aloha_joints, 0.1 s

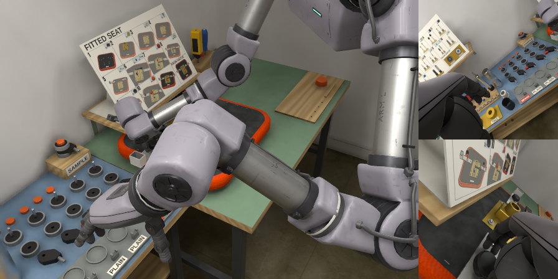R joints 20 -5 47 -32 -92 135, 420 -323 81, -1 0 -100, -59 -81 0, 46, tips 15 16 124, 23 77 125, 5 77 125, -11 40 66, -27 38 59. L joints 10 36 124 52 -89 -18, 475 325 405, 6 6 -100, -74 67 0, 96, tips 15 12 123, 26 -105 124, 5 -106 125, -16 -106 122, -40 -102 103. Torso joints 658. Base. Camera 427 719 893, -15 -77 -62, -98 21 -3
[0.174, 0.621, 2.161, 0.913, -1.561, -0.309, 1.00, 0.015, 0.012, 0.123, 0.026, -0.105, 0.124, 0.005, -0.106, 0.125, -0.016, -0.106, 0.122, -0.040, -0.102, 0.103, 0.347, -0.082, 0.812, -0.566, -1.610, 2.348, 0.48, 0.015, 0.016, 0.124, 0.023, 0.077, 0.125, 0.005, 0.077, 0.125, -0.011, 0.040, 0.066, -0.027, 0.038, 0.059, 0.658, 0.000, 0.000, 0.000]

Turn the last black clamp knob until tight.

[0.173, 0.621, 2.161, 0.912, -1.561, -0.309, 1.00, 0.015, 0.012, 0.123, 0.026, -0.105, 0.124, 0.005, -0.106, 0.125, -0.016, -0.106, 0.122, -0.040, -0.102, 0.103, 0.163, -0.106, 1.038, -0.761, -1.390, 1.928, 0.48, 0.016, 0.016, 0.124, 0.024, 0.078, 0.125, 0.005, 0.077, 0.125, -0.011, 0.040, 0.066, -0.027, 0.038, 0.060, 0.658, 0.000, 0.000, 0.000]
